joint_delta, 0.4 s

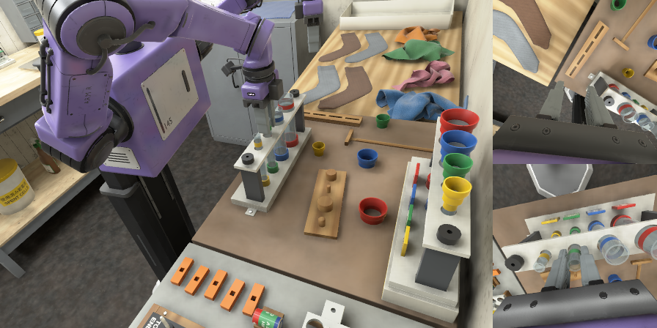R joints 145 10 59 114 -21 -72 103, 349 14 162, 0 -1 -100, 14 99 -1, 21. L joints 127 74 77 116 -21 -135 -73, 410 317 236, 0 1 -100, 22 -98 -1, 37. Torso joints 720. Base. Camera 579 -599 583, -35 70 -63, 93 32 -16

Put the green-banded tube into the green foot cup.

R494494493503488516498494 L500500500499500500500500 B500500500
